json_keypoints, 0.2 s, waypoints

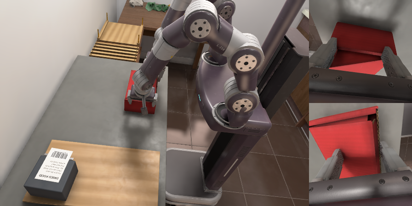R 366 -105 983, 15 0 -99, -99 1 -15, 77. L 393 62 964, 0 -41 -91, 100 -1 0, 94. Base. Camera 378 731 1636, -4 -71 -71, -99 -5 11
{"right": {"points": [348.5, -104.6, 1102.0, 413.8, -105.4, 990.3, 318.2, -104.7, 976.2]}, "left": {"points": [393.5, 111.0, 1073.6, 450.0, 61.5, 964.1, 336.3, 62.5, 964.1]}, "base": [0.0, 0.0, 0.000]}

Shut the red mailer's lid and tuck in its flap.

{"right": {"points": [353.6, -104.3, 1093.7, 412.0, -105.1, 976.4, 306.4, -104.3, 971.4]}, "left": {"points": [394.4, 108.6, 1067.1, 449.9, 60.1, 956.6, 336.0, 61.1, 957.7]}, "base": [0.0, -0.1, 0.000]}
